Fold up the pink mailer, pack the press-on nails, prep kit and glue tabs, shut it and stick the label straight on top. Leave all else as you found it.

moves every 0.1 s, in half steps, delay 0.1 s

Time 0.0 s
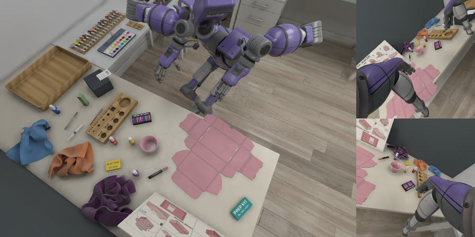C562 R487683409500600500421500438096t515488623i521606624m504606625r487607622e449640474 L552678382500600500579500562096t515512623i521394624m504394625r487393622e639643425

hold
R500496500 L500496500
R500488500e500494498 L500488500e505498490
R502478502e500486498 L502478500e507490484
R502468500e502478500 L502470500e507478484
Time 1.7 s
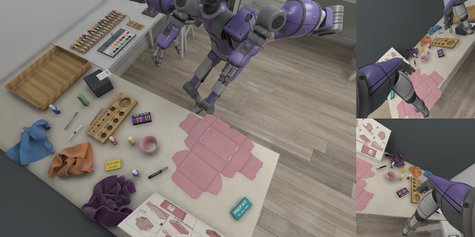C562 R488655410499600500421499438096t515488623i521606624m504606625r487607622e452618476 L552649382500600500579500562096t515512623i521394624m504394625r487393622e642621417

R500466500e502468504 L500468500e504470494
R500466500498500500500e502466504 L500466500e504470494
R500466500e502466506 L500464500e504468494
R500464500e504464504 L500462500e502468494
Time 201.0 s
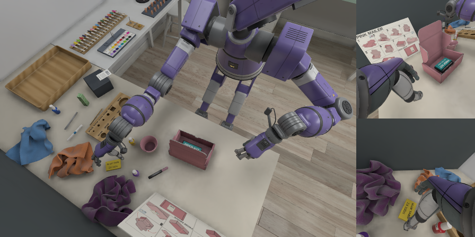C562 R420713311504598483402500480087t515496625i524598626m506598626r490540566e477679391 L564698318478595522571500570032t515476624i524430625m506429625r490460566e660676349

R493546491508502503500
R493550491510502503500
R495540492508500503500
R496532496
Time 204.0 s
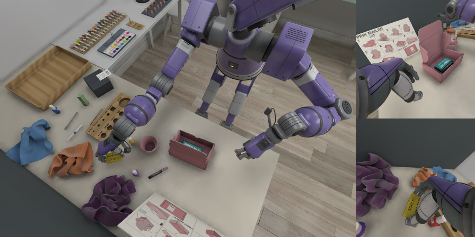C562 R422714316502599489402499480065t515505625i524586626m507586625r490542557e478682392 L565698318478595522571500570032t515476624i524430625m506429625r490460566e660676349

hold
R500498500 L500498500
R500488500e506492496 L500488500e504480496
R498468500e513474493 L498472500e506456496
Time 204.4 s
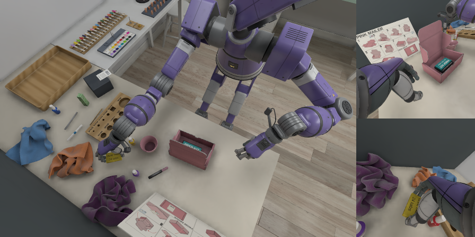C562 R422714316502599490402500480065t515505625i524586626m507586625r490542556e478682392 L564698318478595522571500570032t515476624i524430625m506429625r490460566e660676349

R498452498498500502500e514456493 L500456498498500500500e506442496
R500446498e514448493 L500448498e506438496
R500446500e512446495 L500446500500500502500e506440496
R502456500e510448497 L500456500e504448500
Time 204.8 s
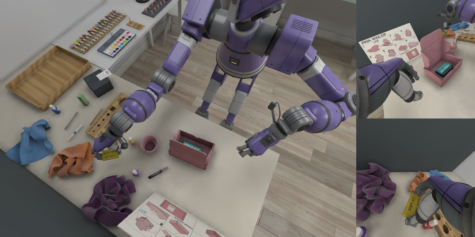C562 R421702315501599488402499480065t515505625i524586626m507586625r490542556e481673391 L564687317478595521571501570032t515476624i524430625m506429625r490460566e661664348

R500462500e510446499 L500462500e502452502
R500474502e510448499 L500470502e502456504
R502488502502500500500e512450501 L500482500502500498500e500462506
R502502502e510470499 L502498500e500478504
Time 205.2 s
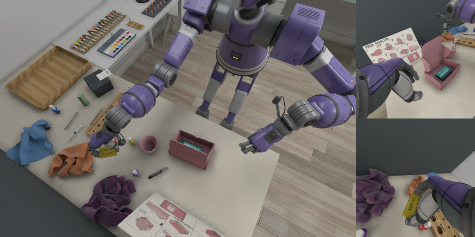C562 R422695315501599489402499480065t515505625i524586626m507586625r490542556e483662390 L564679318477595521571501570032t515476624i524430625m506429625r490460566e662653349

R502510502502500498500e504496498
hold
hold
hold
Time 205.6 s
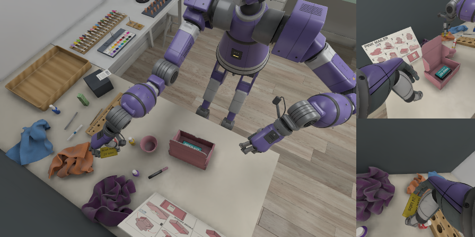C562 R422696316502599490402500480065t515505625i524586626m507586625r490542556e484658390 L565680318478595522571500570032t515476624i524430625m506429625r490460566e662651349

R529494514500484500500
R562490526500470500500e508576555
R578490533498464500500e495574570
R578490533500462500500e485554571
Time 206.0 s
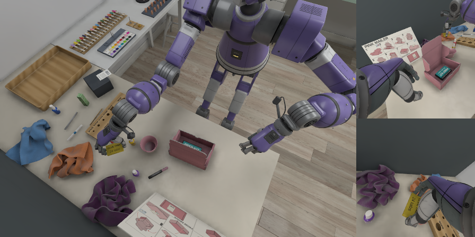C562 R431694320503599490406499466065t515505625i524586626m507586625r490542556e486667396 L565680318478595522571500570032t515476624i524430625m506429625r490460566e662651349

R578492533502462498500e486540565
R580492533502462498500e494536558
R576490531500462498500
R578490531500462498500
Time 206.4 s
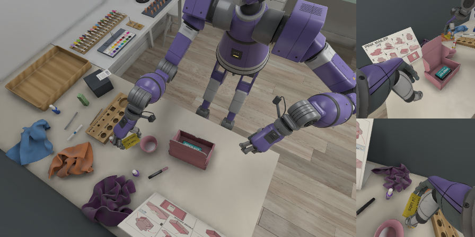C562 R447692327505599491419499442065t515505625i524586626m507586625r490542556e483677410 L565680318478595522571500570032t515476624i524430625m506429625r490460566e662651349

R578490533500462498500
R576490533500462498500
R576490533502464498500
R578490533502462498500
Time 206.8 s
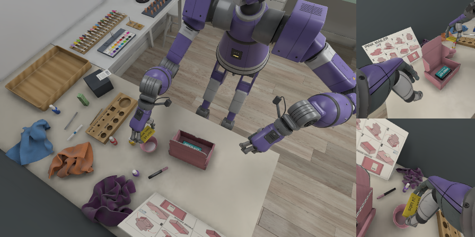C562 R464690334507599493439499421065t515505625i524586626m507586625r490542556e485683418 L565680318478595522571500570032t515476624i524430625m506429625r490460566e662651349

R576490533500462498500
R578492533500462500500
R576492533502464500500
R576490531502464498500
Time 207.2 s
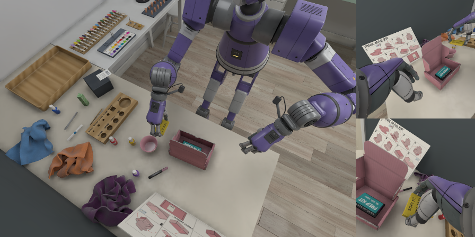C562 R481688342508600495463499407065t515505625i524586626m507586625r490542556e487686425 L565680318478595522571500570032t515476624i524430625m506429625r490460566e662651349

R574492527500464498500
R575498525500462498500
R571510513502462498500
R568522498502462500500
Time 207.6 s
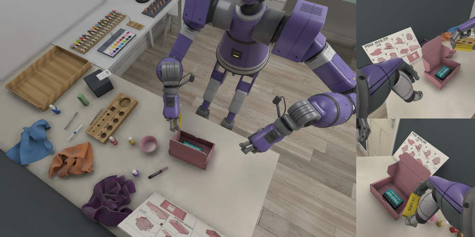C562 R497687348510600498490499401065t515505625i524586626m507586625r490542556e488688428 L565680318478595522571500570032t515476624i524430625m506429625r490460566e662651349

R563536482500464500500
R558546472500464498500
R554550468500464498500
R549548461500464500500
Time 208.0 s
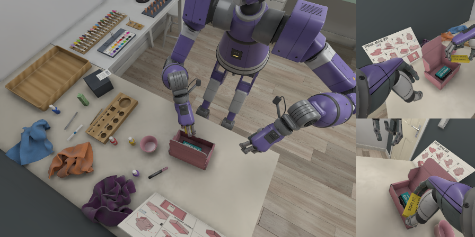C562 R511696344510599502518500402065t515505625i524586626m507586625r490542556e491689427 L565680318478595522571500570032t515476624i524430625m506429625r490460566e662651349

R524542445500474500500
R497536432498486500500
R484540441
R483550461e485488489
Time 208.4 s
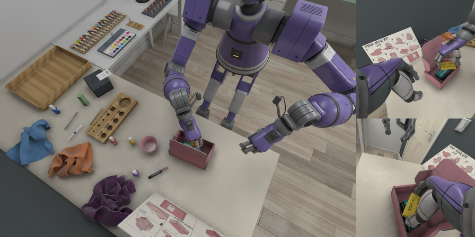C562 R515705331509600503534500406065t515505625i524586626m507586625r490542556e493688420 L565680318478595522571500570032t515476624i524430625m506429625r490460566e662651349

R487554479e484492503
R491552489
R494544496
R498532498t499506500i499497500m500497500
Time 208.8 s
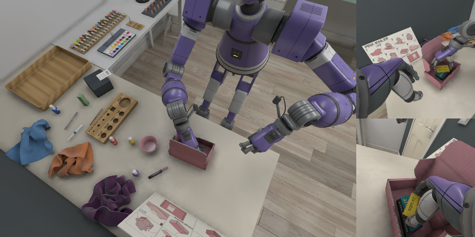C562 R513717327509600503534500406065t515505625i524586626m507586625r490542556e492686418 L565680318478595522571500570032t515476624i524430625m506429625r490460566e662651349

R498516500500500500500t500502500i500499500m500499500
Rt500499500i500501500m500501500
Rt500499500i500502500m500501500
Rt500498500i500502500m500502500
Rt500498500i500503500m500503500
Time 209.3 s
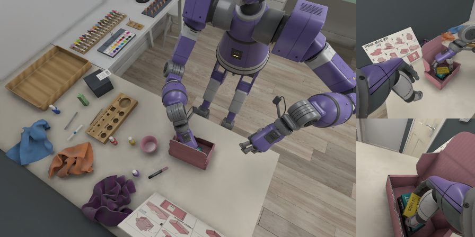C562 R512720327509600503534500406068t515504625i524587625m507587625r490542556e492687419 L565680318478595522571500570032t515476624i524430625m506429625r490460566e662651349

Rt500497500m500503500
Rt500498500i500503500m500504500r500499503
Rt500499500i500503500r500499505
Ri500502500r500498506
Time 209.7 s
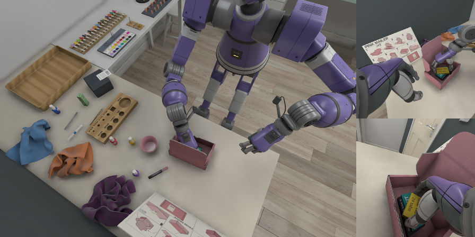C562 R512720327509600503534500406074t515501625i524590626m507591625r490542557e492687419 L565680318478595522571500570032t515476624i524430625m506429625r490460566e662651349

Rr500499506
Rr500499505
hold
R500498500 L496498500
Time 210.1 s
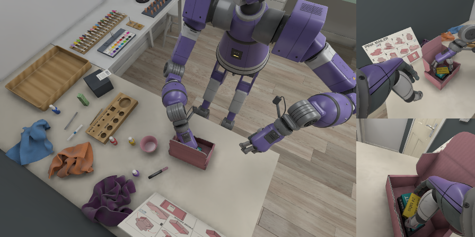C562 R512720327509600503534500406076t515501625i524592626m507592625r490540564e492687419 L565680318478595522571500570032t515476624i524430625m506429625r490460566e662651349

R502484500r500500501 L478494499498496500500
R502468500t500502500i500499500m500498500 L458488497496492500500
R502452504t500506500i500498500m500497500 L448482497494490500500
R501444510498498498500t500501500m500498500 L448482497494490500500
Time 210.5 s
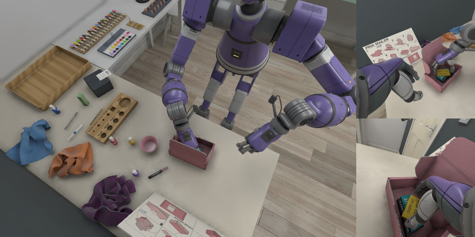C562 R513716327509600503534500406076t515501625i524592626m507592625r490540566e492686419 L560678317477595520569501572032t515476624i524430625m506429625r490460566e657655346

R497448522492492495500t500504500i500498500m500497500 L448482497494490500500
R490460533489484491500t500511500i499494500m500494500r500500497 L448482497494490500500
R483480539485478489500t500502500i500499500m500499500r501500500 L450482497494490498500
R479492541481474487500t500507500i500496500m500496500r500500498 L448482497494490498500
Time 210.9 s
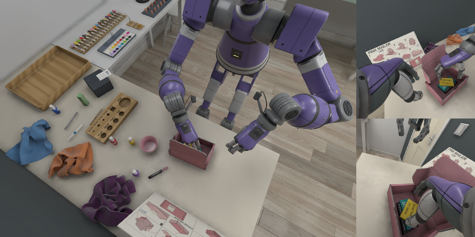C562 R512705331512599499540494408066t515507625i524589626m507588625r490540566e488686422 L548674316477596514563504577032t515476624i524430625m506429625r490460566e643661340

R475498540479474485500t500494500i500502500m500502500r500500502 L448484497496490500500
R469500540479474485500t500496500i500501500 L448484497494490500500
R460504535479474487500 L450482497494490500500
R452508533479474487500i500499500 L450482497494492500500
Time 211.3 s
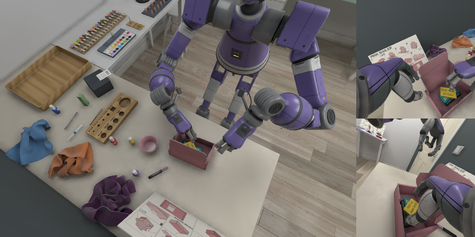C562 R507704340524596487555475421065t515507625i524588626m507587625r490540566e483686434 L537671315477597508557506582032t515476624i524430625m506429625r490460566e627664334

R450510531481474487500i500499500 L450484497494492500500
R448510531479474487500t500501500m500499500 L448482497494490500500
R450514525479474487500t500504500i500499500m500497500r500500499 L448482497494490500500
R451520517481474487500t500501500m500499500r500500499 L450484497496490500500
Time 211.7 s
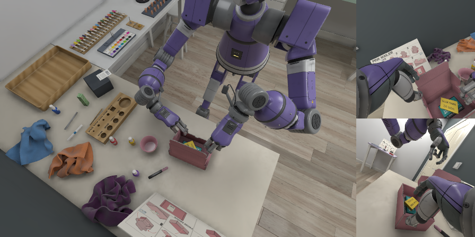C562 R496706347537590477566457438067t515506625i524587626m507588625r490540566e479684439 L526667314477597503551510585032t515476624i524430625m506429625r490460566e613664331

R451526511479472487500t500503500i500498500m500498500 L448484497496490500500
R455528507479474489500t500499500i500499500m500501500r500500501 L448484497494490500500
R476534492486484493500i500500499r500500501 L448484497494490500500
R497540480496492498500i500501500m500501500 L452486497494492500500
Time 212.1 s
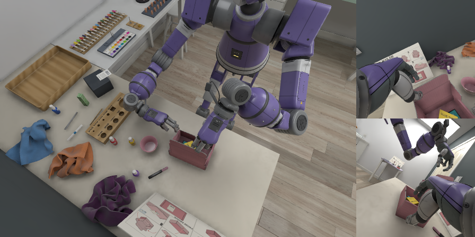C562 R486710349551581472571442460062t515508625i524586626m507586625r490540566e477682433 L514663313478597497545513589032t515476624i524430625m506429625r490460566e599661330

R503536482500498500500 L468504498496494500500
R503526492 L484522499
R500520498 L492530499
R500516500 L494528502498498502500
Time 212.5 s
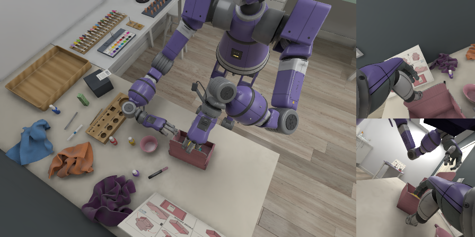C562 R486718346554579472571439464064t515507625i524587626m507587625r490540566e478681425 L507664312478597494540515590032t515476624i524430625m506429625r490460566e591660331

R500510500 L496518500
Ri500499500m499498500 L498508500500500500500
Ri500498500
Rm499496501
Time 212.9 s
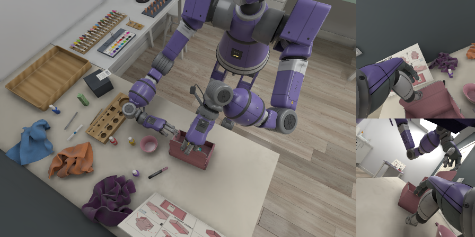C562 R486719346554579472571439464066t515507625i524588625m507589625r490540566e479681425 L506668312478597493539516591032t515476624i524430625m506429625r490460566e592663332

Ri500497500 L500502498
Rm499496501 L500514498e508500499
Rm499495500 L502528500502502500500
Ri500497500 L502534500
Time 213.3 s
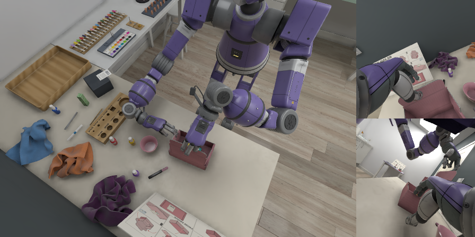C562 R486719346554579471571439464066t515507625i524587625m506589625r490540566e479681425 L506670312478597493540515590032t515476624i524430625m506429625r490460566e593663332

L500530498502500498500
Rm500494500 L498520498
hold
L500500500
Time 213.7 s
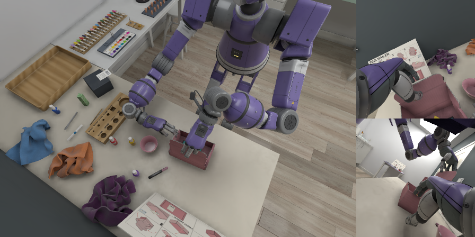C562 R486719346554579471571439465065t515507625i524587625m506588625r490540566e479681425 L506675312479598494540514591032t515476624i524430625m506429625r490460566e595665333

Rm499494500 Lt500498500i500502500m500502500
Lt500496500i500504500m500504500
Rm499493500 Li500504500
Lt500496500i500504500m500504500
Lt500497500i500504500m500504500
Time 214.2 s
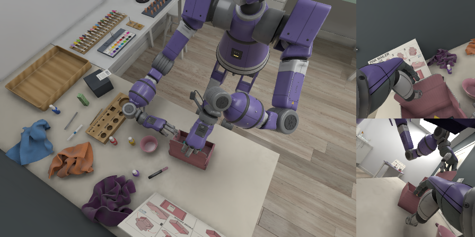C562 R486719346554579471571439465065t515507625i524587625m506588625r490540566e479681425 L506675312479598494540514591024t515473624i524433625m506433625r490460566e595665333

Rm499493500 Lt500497500i500504500m500504500
Lt500497500i500505500m500504500
Rm499492500 Lt500497500i500505500m500504500
Lt500497500i500505500m500504500
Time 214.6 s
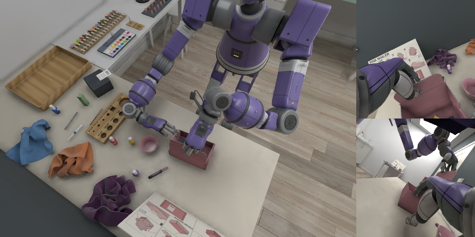C562 R486719346554579471571439465065t515507625i524586625m506588625r490540566e479681425 L506675312479598494540514591016t515469624i524439625m506438625r490460566e595665333

Lt500497500i500505500m500504500
Lt500497500i500505500m500504500
Ri499498500 Lt500496500i500505500m500504500
Rm499492500 Li500505500m500504500
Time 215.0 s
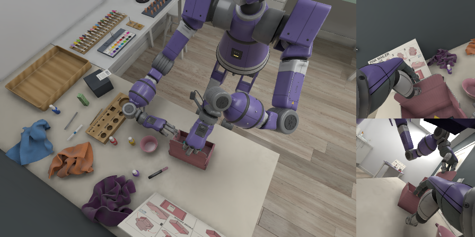C562 R486719346554579471571439465064t515507625i524586625m506587625r490540566e479681425 L506675312479598494540514590007t515466624i524445626m506443625r490460566e595665333

Lt500496500i500505500m500504500
Lt499496500m500504500
R500510500i500499501m500492500 Lt500499500i500502499m500499500
Lt501484494i497509496m499506497r500500499
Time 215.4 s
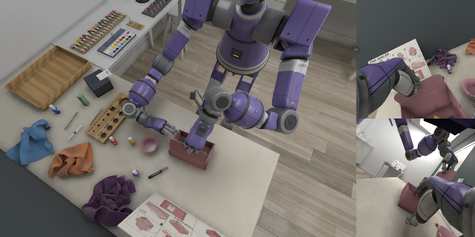C562 R486719346554579471571439465064t515507625i523586625m506587625r490540566e479681425 L506675312479598494540514591001t515463625i524448626m506447625r490460566e595665333

Rm500491500 Lt504468484i495517492m499513492r500500497
Lt506459475i493522488m498519488
Ri500499500 Lt506461476i494523488r500500497
Ri501499499 L500500500498500502500t506461476i493524488m496519489r500500497
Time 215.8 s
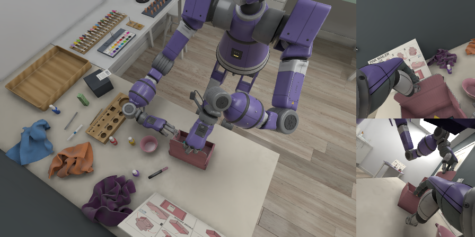C562 R486719346555579471570438465064t515507625i523586626m506587626r490540566e479681425 L506675312479598495540514591000t516460623i524449626m508448624r490460563e595665333

Rm499491499 L500500502490498505500
L502502504479496511500i493524487r500500497
L502504506473496512500
Rm499491499 L502506504469496514500r500499497
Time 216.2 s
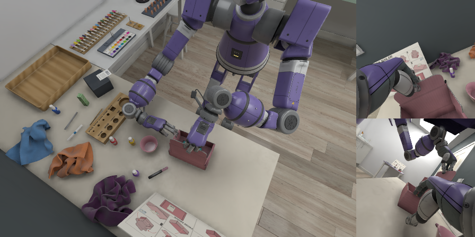C562 R486719346555579471570438465064t515507625i524586625m506587625r490540566e479681424 L506675313474595483537526589000t515460623i524449626m506448625r490460560e597667334

L500508502469494516500
L500510502469494514500e519520513
L500512502469494514500m498520487r500499498e519520513
Ri499500500 L500516502469494516500e517522517
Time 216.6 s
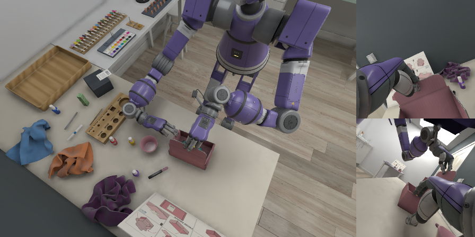C562 R486719346554579471570438465064t515507625i524586625m506587625r490540566e479681424 L506676313465585461530550581000t515459623i524448626m507448625r490459557e601671337

L500518502469494516500e515522519
Rm500491500 L500522500469492514500e513524521
L500528498469492514500e509524523
Ri500501501 L500534498469494514500e509522523
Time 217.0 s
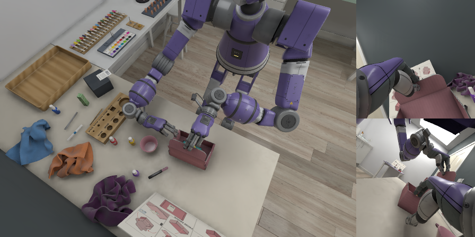C562 R486719346554579471570438465064t515507625i523586625m506587625r490540566e479681425 L506677313458569441519571568000t515458623i524448626m506447625r490458556e604676341

L500540500469494514500t507464478i493525486m498522485r499499500e505522522
Rm500490499 L500542500471494512500
L500546498475494510500
Ri501500500 L500546498477494511500
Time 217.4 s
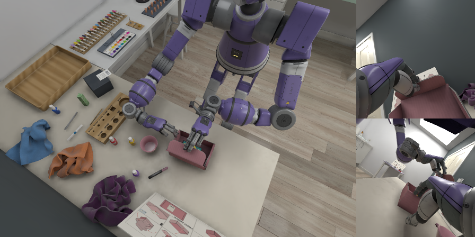C562 R486719346554579471570438465065t515507625i523587626m506587625r490540566e479681425 L506682313454548425508586550000t515459623i524449626m507446625r489457556e605680345

L500546498481494509500
L500544498484496507500t507462477i493523488
Ri500500499 L500542500486496505500
R500510500 L500544500490496503500t508460476i494521489
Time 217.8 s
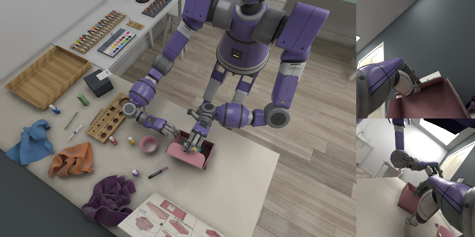C562 R486719346554579471570438465064t515507625i524587626m506587625r490540566e479681425 L506688313454531417499593536000t514461623i524450625m507446625r489457556e602684350

L500548500494498504500
L502546500498498502500t507460475i493522488m497522487
Rm499490499 L502520498513500493500
L502490498527502486500t505469484i495519491m497519490e525490484
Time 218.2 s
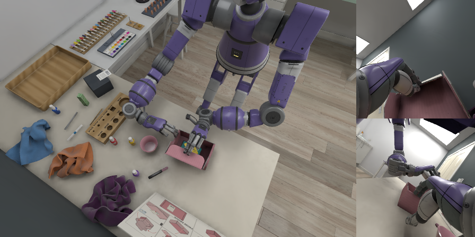C562 R486719346554579471570438465064t515507625i524587625m507587625r490540566e479681425 L506692313454522414494596528000t514460623i524448626m508443626r489457556e599685352

L502478502529504486500t501489496i498507497m499507497
L504476504525504488500t500501500i500499500m499499500
L504476506521504489500t500501500i500498500m499497501
Ri500500501 L505476508519504489500i500500501m500498501
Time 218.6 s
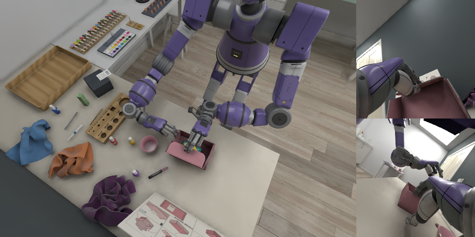C562 R486719346555579471570438465064t515507625i524587625m506587625r490540566e479681425 L507687315454540421503590544001t514462624i524448626m507444625r489457556e604683349

L505478508517502491500i499500500m500498500
L505482510514502493500t500503500i500497500m500496500
Rm500490500 L505486510514502493500t500510500i500490499m500492500r500502504
L505490508514502493500t500505500m499498500r500501505
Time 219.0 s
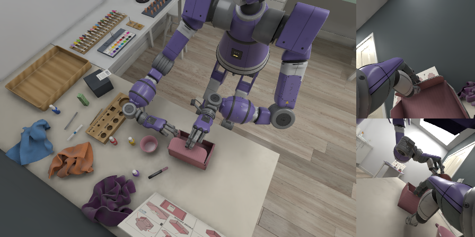C562 R486719346555579471571438465064t515507625i524587626m506587625r490540566e479681425 L508682317455552427510584554005t514463624i524445626m507441626r489457556e606682348

L505492508512502495500t501507501i500491500m499496500r500501505
L505494510514502493500t501502501i500497500r501501505
L507490514519504491500t501507501i500495500m500493500r501501505e501492490
Ri500499499 L507482516521504489500t500502500i500499500m500498500
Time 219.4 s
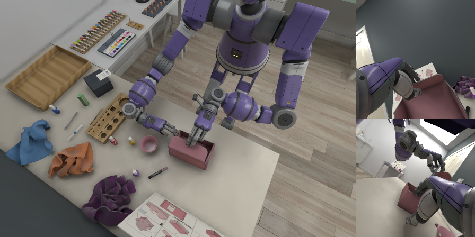C562 R486719346555579471570438465064t515507625i524587626m507587625r490540566e479681424 L510681320457562435515576563020t515470625i524436626m506435626r490459563e607682348

L509474517525504488500t500506500i500494500m500494500
L509472519529506486500t500501500i500499500m500499500
L501476508529506486500t500505500i500495500m500495500
Rm499490499 L492480493529506484500t500501500i500499500m500499500r500501501
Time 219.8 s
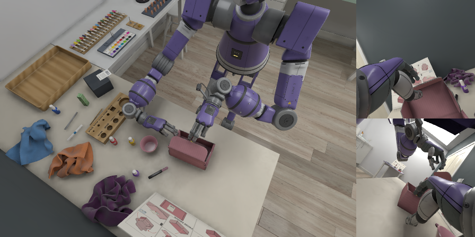C562 R486719346554579471570438465064t515507625i524586625m507587625r490540566e479681425 L512676325461578450524561576029t515475625i524431626m506431626r490459565e605680345

Ri500501501 L483484479531506482500t500504500i500496500m500496500e466472476
L478490466531506482500t500501500i500499500m500499500e464470474
L474492462529504484500t500504500i500496500m500497500e461470477
L474494462529504484500t500502500i500499500m500499500
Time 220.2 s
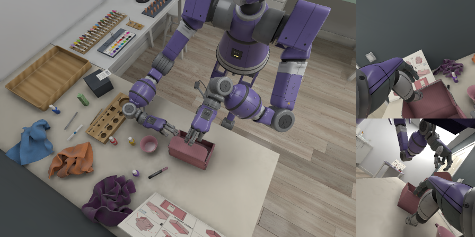C562 R486719346555579471570438465065t515507625i524587626m507587625r490540566e479681424 L509673320471591471534538586035t515478625i524428626m507428626r490460566e598675341

L475492460529506482500t500504500i500497500m500497500
Ri500499499 L476494464527506484500t500502500
L485494477519504491500
L495498492
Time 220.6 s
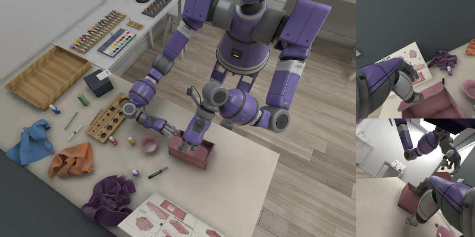C562 R486719346555579471571438465064t515507625i524587625m506587625r490540566e479681424 L504672313481598492541515590041t515481625i524425626m507425626r490460566e589668336

hold
hold
Rm499490499 L491524485498498500500
L486546473500498500500
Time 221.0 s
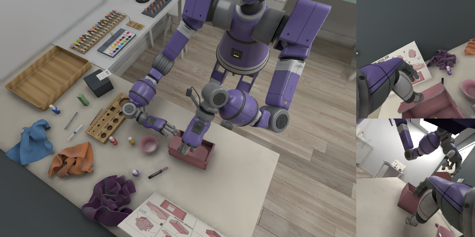C562 R486719346554579471571438465064t515507625i524586625m506587625r490540566e479681424 L503672312481598493541514590041t515481625i524425626m507425626r490460566e588667336

L493544486502500498500
L506534506504500498500
L516526531508500497500
L523524550510502495500t500501500
